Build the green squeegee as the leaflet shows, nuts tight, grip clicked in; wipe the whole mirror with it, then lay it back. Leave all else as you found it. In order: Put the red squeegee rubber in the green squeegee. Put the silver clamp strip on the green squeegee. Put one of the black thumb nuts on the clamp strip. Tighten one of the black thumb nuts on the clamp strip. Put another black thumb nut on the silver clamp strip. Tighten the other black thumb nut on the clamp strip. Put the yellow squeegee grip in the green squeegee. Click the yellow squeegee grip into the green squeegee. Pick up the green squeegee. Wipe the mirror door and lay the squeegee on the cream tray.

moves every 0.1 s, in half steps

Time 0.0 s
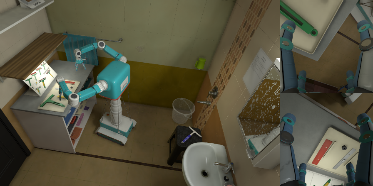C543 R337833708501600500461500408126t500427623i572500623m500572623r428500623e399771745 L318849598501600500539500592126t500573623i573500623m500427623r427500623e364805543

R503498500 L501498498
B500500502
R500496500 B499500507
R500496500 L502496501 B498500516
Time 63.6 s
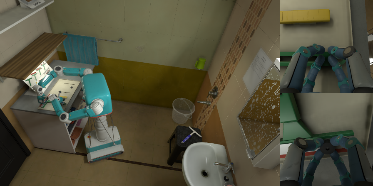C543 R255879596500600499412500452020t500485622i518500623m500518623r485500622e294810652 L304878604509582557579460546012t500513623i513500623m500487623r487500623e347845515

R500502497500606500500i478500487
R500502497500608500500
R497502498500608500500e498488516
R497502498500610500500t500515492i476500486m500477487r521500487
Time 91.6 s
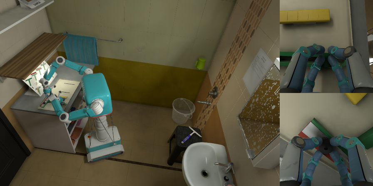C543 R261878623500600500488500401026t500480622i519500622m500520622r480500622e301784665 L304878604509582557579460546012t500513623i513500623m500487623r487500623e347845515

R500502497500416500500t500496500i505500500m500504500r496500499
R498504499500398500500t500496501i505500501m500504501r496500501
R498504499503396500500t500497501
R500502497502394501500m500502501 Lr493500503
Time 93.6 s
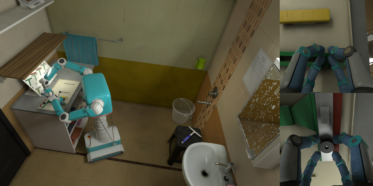C543 R261878623500600500439500579036t500475623i524500623m500524623r475500623e299799677 L304878603509582557579460546012t500513623i513500623m500487623r487500623e347845515

R500502497500394500500e503512520
R500504497501394498500
R500504497501394498500
R500504497500394500500
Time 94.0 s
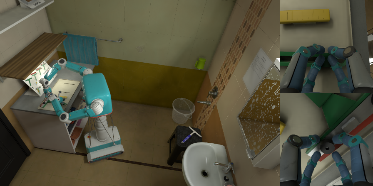C543 R261878623500600500401500513036t500475623i524500623m500524623r475500623e299801677 L304878604509582557579460546012t500513623i513500623m500487623r487500623e347845515

R500502497500394500500e504508518
R500502497500394500500 Lr491500502
R500502497500402500500 Lm500497501
R498504499500438500500
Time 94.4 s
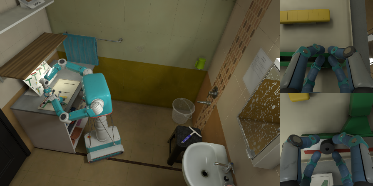C543 R261878623500600499418500443036t500475623i524500623m500524623r475500623e299802678 L304878604509582557579460546012t500513623i513500623m500487623r487500623e347845515

R500502497
R500502497501496498500 Lr492500503
Rt500503500i497500500m500496500r504500500
Rt500510500i491500500m500490500r505500500
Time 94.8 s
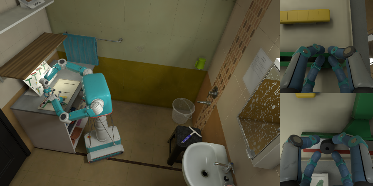C543 R261878623501600500420500439033t500477623i523500623m500523623r477500623e299803678 L304878604509582557579460546012t500513623i513500623m500487623r487500623e347845515

Rm500495500r505500500 Lr492500504
Rt500505500i496500500m500495500r505500500
Rt500499500i501500500m500500499r505500500
Rt500501499i498500499m500497499r502500499
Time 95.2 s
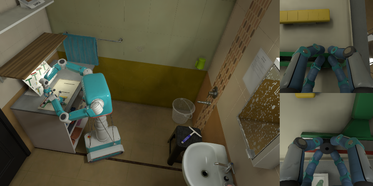C543 R261878623501600500420500440025t500482623i519500623m500520624r482500624e299803678 L304878604509582557579460546012t500513623i513500623m500487623r487500623e347845515

Rt500510495i485500493m500485493r512500494
Rt500517492i476500487m500476487r521500488
R500502497502508501500t500516492i476500487m500476487r521500488
R500502497502546501500
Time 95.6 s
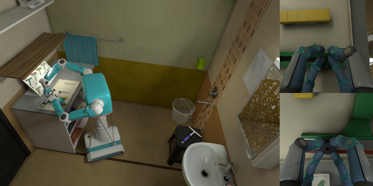C543 R261878623500600500416500445020t500485622i517500623m500519623r484500622e299802678 L304878604509582557579460546012t500513623i513500623m500487623r487500623e347845515

R500502497500584500500m500476486
R500502497499604502500t500515492i476500486m500474485r521500488e505494513
R500502497500608500500t500514492i478500487m500476486r519500488
R498502499500608500500t500516491i475500485m500473484r522500487
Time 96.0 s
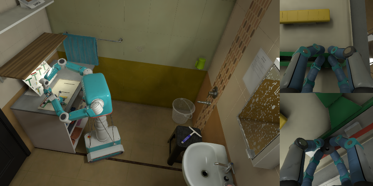C543 R261878623500600500402500518020t500485622i517500623m500519623r484500622e299801677 L304878604509582557579460546012t500513623i513500623m500487623r487500623e347845515

R498502499500610500500t500514492i477500487m500475486r520500488
R498502499500610500500i476500486m500474485e506490512
R497502498500610500500t500517490i473501484m500472483r523501486
R497502498500608500500t500519488i471501481m500469480r526501483
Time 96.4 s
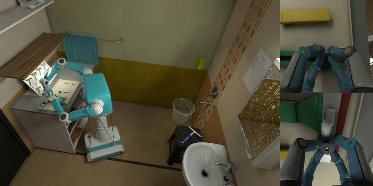C543 R261878623500600500438500578020t500485622i517500623m500519623r484500622e299799676 L304878604508582557579460546012t500513623i513500623m500487623r487500623e347845515

R498502499500608500500t500520488i470501480m500468479r527501482
R498502499500608500500i470501480r527501482
R500502497500610500500i470501480r527501482
R500502497500610500500t500514492i477501487m500475486r520501489e504492508
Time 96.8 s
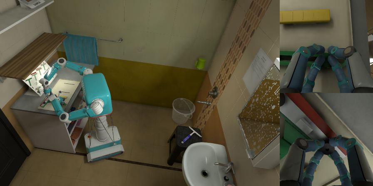C543 R261878623500600500524500597020t500486622i516500622m500519623r484500622e299797676 L304878604509582557579460546012t500513623i513500623m500487623r487500623e347845515

R501502496500610500500t500513493i478501488m500476487r519501490
R502502497500608500500i478501488r519501490 Lm500497502
R502502497500608500500t500514492i476501486m500474485r520501488
R502502497500608500500t500516490i474501483m500472483r522501486e504492508
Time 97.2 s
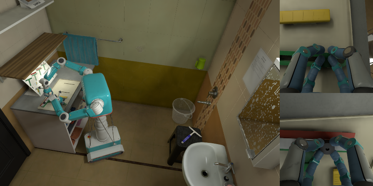C543 R261878623499600500587500549020t500485622i517500623m500519623r484500622e299795674 L304878604509582557579460546012t500513623i513500623m500487623r487500623e347845515

R503502495500608500500t500518489i472501481m500470481r525501484
R503502495500608500500t500519488i471501480m500469479r525501483
R505502493498610499500i471501480r525501483
R503502492498610499500i471501481r525501484e505490506
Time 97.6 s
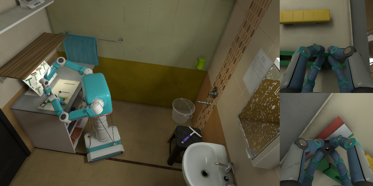C543 R261878623500600501598500481020t500486622i517500623m500519623r484500622e300792672 L304878604509582557579460546012t500513623i513500623m500487623r487500623e347845515

R503502492498608499500i470502480r525502483e504488501
R503502492500608500500i470502480m500469479r526502483
R503502492500608500500i470502480r526502483
R503502492498608499500i470502480r526502483
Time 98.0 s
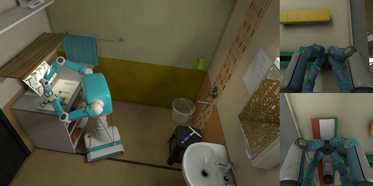C543 R261878623500600501545501411020t500486622i516500623m500519623r484500622e300788669 L304878604509582557579460546012t500513623i513500623m500487623r487500623e347845515

R502502494498608499500i470502480r526502483
R503502495500608500500i471502480m500469480r526502483 Lm500496501
R502502494500602500500i471502480r526502483
R501502496500564500500t500517489i473502482m500471482r524502485
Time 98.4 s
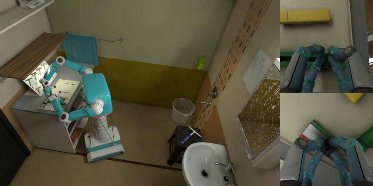C543 R261879623500600500472500404020t500486622i516500622m500519623r484500622e301785666 L304878604509582557579460546013t500513623i513500623m500487623r487500623e347845515

R501502496500524500500t500519488i470502480m500468479r526502483 Lm500497501
Rt500517490i473502483m500471482r523502486
Rt500513493i478502487m499476487r518503490
Rt500511494i482502490m500480490r515502492
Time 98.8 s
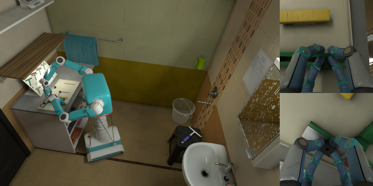C543 R261879623500600500467500406020t500486622i516500623m500519623r483500622e301785666 L304878604509582557579460546013t500513623i513500623m500486623r487500623e347845515

R500500497t500504498i493501497m500493497r506501498
R500498497t500499500i501500500m500501500r500500499
Rt500498500i502500500m500502500r499500500 Lr492500503
R500500497500492500500t500497500i503500500m500502500r498500500
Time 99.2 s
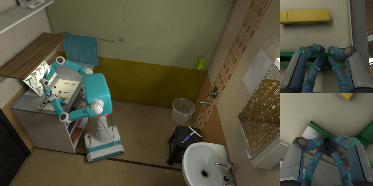C543 R261878623500600500467500405024t500483623i519500623m500521624r481500623e301785666 L304878604509582557579460546013t500513623i513500623m500486623r487500623e347845515

R500500497500454500500t500497499i503500499m500503499r497500499
R500502497500414500500t500494500i505500500m500505500r494500500 Lm500498501
R500504497500396500500t500494501m500503500r494500500
R500504497500392500500r496500501
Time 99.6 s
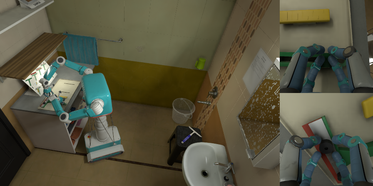C543 R261878623500600500529500404035t500477623i523500623m500525623r476500623e301787668 L304878604509582557579460546013t500513623i513500623m500486623r487500623e347845515

R500504500503392500500e500516527
R500502497502390501500t500499500i501500500
R500502497500390500500i501500500 Lr493500503
R500504497501390498500
